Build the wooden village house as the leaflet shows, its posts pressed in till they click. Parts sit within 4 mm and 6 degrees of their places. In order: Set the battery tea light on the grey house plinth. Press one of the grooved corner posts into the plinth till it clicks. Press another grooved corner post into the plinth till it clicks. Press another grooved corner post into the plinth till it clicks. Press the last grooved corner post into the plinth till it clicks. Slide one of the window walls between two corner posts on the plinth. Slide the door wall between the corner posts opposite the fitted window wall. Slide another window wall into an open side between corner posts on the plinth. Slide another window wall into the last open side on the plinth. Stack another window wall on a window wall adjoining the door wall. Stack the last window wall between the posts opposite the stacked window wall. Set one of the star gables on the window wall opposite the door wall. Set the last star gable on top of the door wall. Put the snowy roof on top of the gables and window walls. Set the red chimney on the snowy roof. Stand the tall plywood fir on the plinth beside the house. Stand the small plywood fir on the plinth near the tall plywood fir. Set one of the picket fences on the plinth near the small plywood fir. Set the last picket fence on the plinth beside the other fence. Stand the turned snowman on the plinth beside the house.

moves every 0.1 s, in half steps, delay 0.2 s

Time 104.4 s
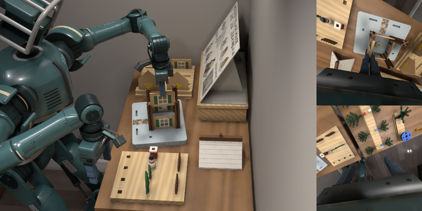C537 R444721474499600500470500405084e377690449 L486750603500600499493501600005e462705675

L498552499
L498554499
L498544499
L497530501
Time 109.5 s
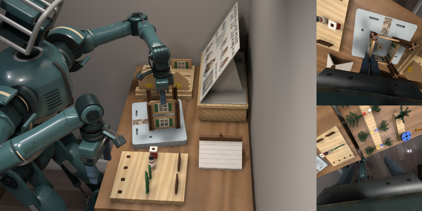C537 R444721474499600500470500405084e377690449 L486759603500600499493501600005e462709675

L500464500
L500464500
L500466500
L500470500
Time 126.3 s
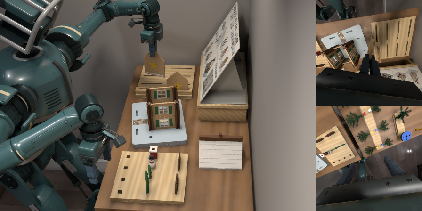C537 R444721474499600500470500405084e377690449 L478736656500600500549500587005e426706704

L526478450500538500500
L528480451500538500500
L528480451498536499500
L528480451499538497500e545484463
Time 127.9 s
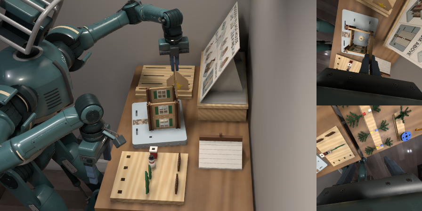C537 R444721474499600500470500405084e377690449 L499732617500600500600500507005e458697678

hold
hold
hold
L499498502
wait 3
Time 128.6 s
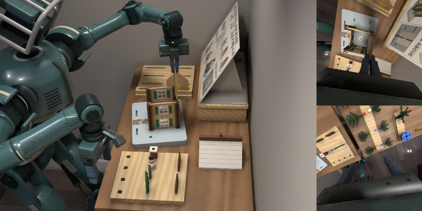C537 R444721474499600500470500405084e377690449 L499733618500600500600500507005e458698678

L499508502
L497516501
L497528501
L500540500
L500556500
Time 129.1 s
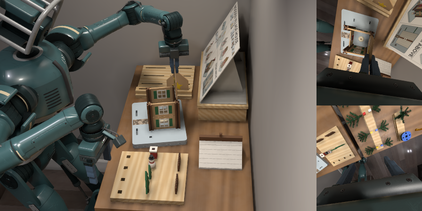C537 R444721474499600500470500405084e377690449 L499735618500600500600500507005e458698679

L500568500
L500560500
L500544500
L500522500
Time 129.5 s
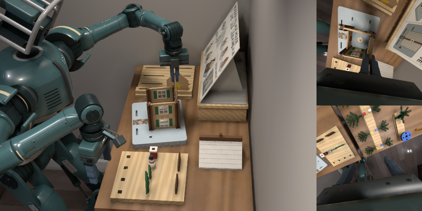C537 R444721474499600500470500405084e377690449 L499746618500600500600500507005e458703680

hold
hold
hold
L500500500499500502519
hold
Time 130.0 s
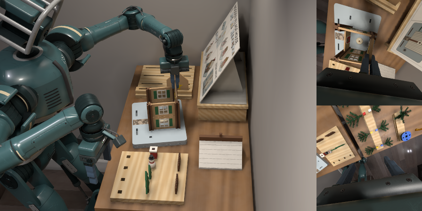C537 R444721474499600500470500405084e377690449 L499752618500600500600500507005e457705681

hold
hold
hold
hold
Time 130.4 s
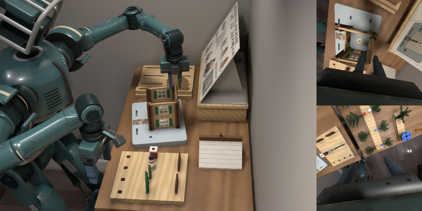C537 R444721474499600500470500405084e377690449 L499752618499600500600501507024e457705681

L500486500
L500462500
L500450506500508500500
L501456522500520500500
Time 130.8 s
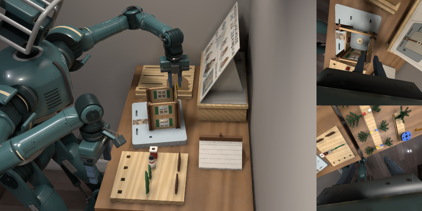C537 R444721474499600500470500405084e377690449 L499750618499600500600501507024e457704680

L501472532500530500500
L502488535500536500500
L500500534500536500500e482496519
L500504534500536500500
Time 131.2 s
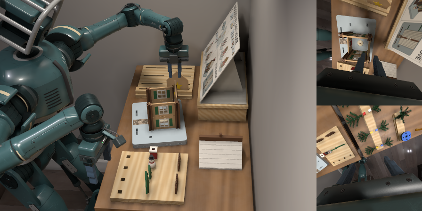C537 R444721474499600500470500405084e377690449 L499742623499600500600501490024e456702682

L502506537500536500500
L502508537500536500500
L502510535500536500500
L502510535502536501500
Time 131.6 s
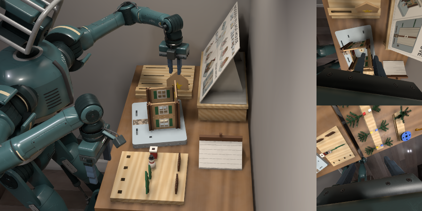C537 R444721474499600500470500405084e377690449 L499743630500600499593500464024e452702687

L502510537502536501500
L502512537500536500500
L500512536500536500500
L500510534500536500500
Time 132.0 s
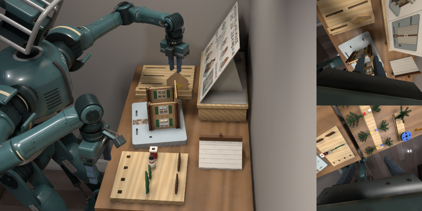C537 R444721474499600500470500405084e377690449 L500745638500600500580500440024e448704690

L502510535500536500500
L502512535500536500500
L502512535501536498500
L502512535501536498500
